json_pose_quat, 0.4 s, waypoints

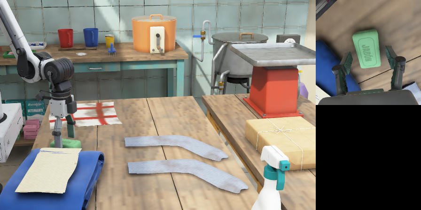R 370 -243 38, 0 0 -100, 42 91 0, 78. Base. Camera 512 -1582 625, 13 93 -33, 99 -14 0
{"arm": {"position": [0.370, -0.243, 0.038], "rotation": [0.002, 0.213, 0.977, -0.001], "gripper": 0.078}, "base": [0.000, 0.000, 0.000]}

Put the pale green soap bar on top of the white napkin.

{"arm": {"position": [0.370, -0.243, 0.020], "rotation": [0.001, 0.213, 0.977, -0.001]}}
